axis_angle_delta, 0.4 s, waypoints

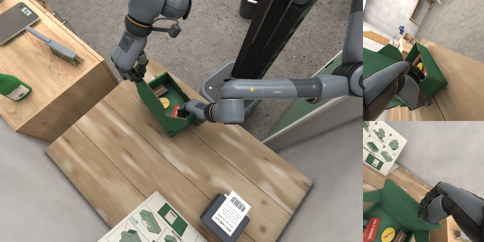R 685 -11 280, -4 0 -100, 100 4 -4, 0, tips 17 38 123, 24 53 124, 6 52 125, -13 50 121. L 596 137 57, 34 -2 -94, -4 100 -4, 38, tips 17 -19 124, 26 -74 125, 6 -74 124, -15 -74 121. Base. Camera 783 318 754, -20 -27 -94, -76 65 -2

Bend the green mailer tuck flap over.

right position: 0.0 0.0 0.1; thumb: 0.1 1.6 -0.6; index: -0.1 -0.9 -0.4; middle: 0.0 -0.5 -0.3; ring: 0.0 -0.1 -0.1
left position: 0.0 0.0 0.1; rotation: 0.59 -0.36 0.73 0.1; gripper: 2.8; thumb: 0.0 -0.5 0.0; index: 0.0 0.5 0.0; middle: 0.0 0.4 0.0; ring: 0.0 0.6 0.0
base: 0.0 0.0 0.0
